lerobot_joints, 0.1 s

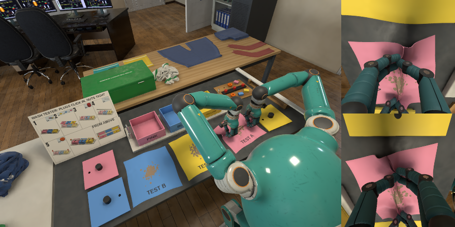R joints 115 74 -70 136 101 -88 -91, 368 -153 29, -1 0 -100, -100 1 1, 0, tips 0 -4 142, 12 4 144, -12 5 144. L joints 148 45 -101 120 -69 65 97, 368 0 29, -1 0 -100, 100 0 -1, 0, tips 0 5 143, 12 -3 144, -12 -6 145. Torso joints 336. Base. Camera -79 500 850, 66 -24 -71, -42 -90 -9
{"right_j1.pos": 114.9, "right_j2.pos": 73.8, "right_j3.pos": -69.9, "right_j4.pos": 135.6, "right_j5.pos": 101.2, "right_j6.pos": -88.3, "right_j7.pos": -91.3, "right_grip.pos": 0, "right_thumb_x.pos": 0.0, "right_thumb_y.pos": -4.1, "right_thumb_z.pos": 141.5, "right_index_x.pos": 11.5, "right_index_y.pos": 3.6, "right_index_z.pos": 143.7, "right_middle_x.pos": -11.5, "right_middle_y.pos": 5.2, "right_middle_z.pos": 144.0, "left_j1.pos": 147.7, "left_j2.pos": 44.6, "left_j3.pos": -101.5, "left_j4.pos": 120.1, "left_j5.pos": -68.6, "left_j6.pos": 64.9, "left_j7.pos": 96.9, "left_grip.pos": 0, "left_thumb_x.pos": 0.0, "left_thumb_y.pos": 4.6, "left_thumb_z.pos": 142.9, "left_index_x.pos": 11.5, "left_index_y.pos": -2.8, "left_index_z.pos": 144.0, "left_middle_x.pos": -11.5, "left_middle_y.pos": -6.3, "left_middle_z.pos": 144.7, "t1.pos": 336.0, "forward.pos": 0.0, "left.pos": 0.0, "turn_left.pos": 0.0}

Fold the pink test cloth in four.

{"right_j1.pos": 116.3, "right_j2.pos": 74.2, "right_j3.pos": -68.8, "right_j4.pos": 135.0, "right_j5.pos": 103.5, "right_j6.pos": -89.4, "right_j7.pos": -91.8, "right_grip.pos": 0, "right_thumb_x.pos": 0.0, "right_thumb_y.pos": 21.8, "right_thumb_z.pos": 122.9, "right_index_x.pos": 11.5, "right_index_y.pos": -17.8, "right_index_z.pos": 130.9, "right_middle_x.pos": -11.5, "right_middle_y.pos": -16.9, "right_middle_z.pos": 131.3, "left_j1.pos": 149.2, "left_j2.pos": 45.2, "left_j3.pos": -101.0, "left_j4.pos": 119.5, "left_j5.pos": -66.4, "left_j6.pos": 65.8, "left_j7.pos": 95.6, "left_grip.pos": 0, "left_thumb_x.pos": 0.0, "left_thumb_y.pos": -24.0, "left_thumb_z.pos": 122.3, "left_index_x.pos": 11.5, "left_index_y.pos": 18.5, "left_index_z.pos": 130.9, "left_middle_x.pos": -11.5, "left_middle_y.pos": 18.2, "left_middle_z.pos": 131.0, "t1.pos": 337.6, "forward.pos": 0.0, "left.pos": 0.0, "turn_left.pos": 0.0}
